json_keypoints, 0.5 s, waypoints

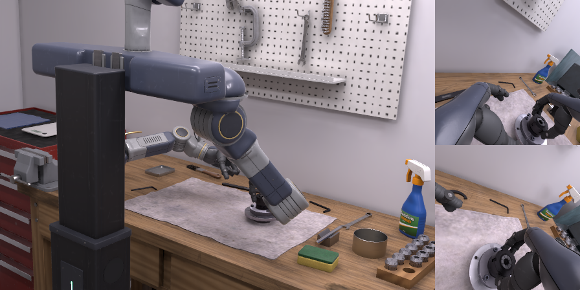R 484 -102 78, 0 1 -100, 80 -60 -1, 45, tips 14 16 124, 24 76 126, 6 75 125, -10 41 57, -22 41 51. L 524 20 118, -27 -84 -47, -95 30 0, 93, tips 15 7 124, 24 -101 125, 7 -101 125, -10 -40 66, -22 -39 59. Base. Camera -932 -956 677, 78 57 -26, 60 -80 4
{"right": {"points": [484.4, -103.8, 198.0, 458.3, -82.6, 78.3, 510.2, -121.9, 77.7], "thumb": [13.9, 15.6, 124.4], "index": [24.1, 75.8, 125.6], "middle": [5.8, 75.4, 125.0], "ring": [-9.7, 41.5, 56.5], "little": [-21.8, 41.1, 51.5]}, "left": {"points": [555.6, 121.3, 173.8, 469.6, 37.3, 117.7, 577.6, 3.2, 117.6], "thumb": [15.2, 7.1, 124.3], "index": [24.0, -101.1, 125.4], "middle": [6.7, -101.1, 125.1], "ring": [-10.1, -40.1, 65.9], "little": [-21.6, -38.7, 59.5]}, "base": [0.0, 0.0, 0.000]}

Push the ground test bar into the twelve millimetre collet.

{"right": {"points": [484.1, -102.1, 197.7, 458.0, -75.8, 77.8, 510.4, -127.6, 77.7], "thumb": [14.9, 12.0, 124.3], "index": [24.1, 81.1, 125.5], "middle": [5.9, 80.0, 125.0], "ring": [-9.2, 40.6, 57.6], "little": [-21.1, 40.5, 52.2]}, "left": {"points": [556.2, 121.5, 173.7, 470.0, 37.6, 117.7, 577.9, 3.2, 117.7], "thumb": [15.3, 6.8, 124.3], "index": [24.0, -100.1, 125.4], "middle": [6.6, -101.3, 125.1], "ring": [-10.1, -40.2, 66.0], "little": [-21.3, -38.6, 59.4]}, "base": [0.5, 0.0, 0.000]}
